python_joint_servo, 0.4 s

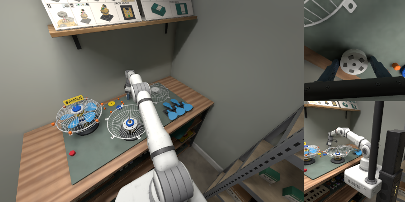R joints 9 71 39 8 67 -65, 821 -95 28, 8 11 -99, -79 61 0, 77. Torso joints 519. Base. Camera -2 111 707, 66 -35 -67, -47 -88 0
arm.servo_j([0.160, 1.233, 0.675, 0.134, 1.170, -1.126])
arm.gripper.move(0.077)
torso.move(0.519)
base.move(0.000, 0.000, 0.000)

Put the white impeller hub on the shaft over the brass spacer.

arm.servo_j([0.160, 1.237, 0.668, 0.134, 1.174, -1.126])
arm.gripper.move(0.037)
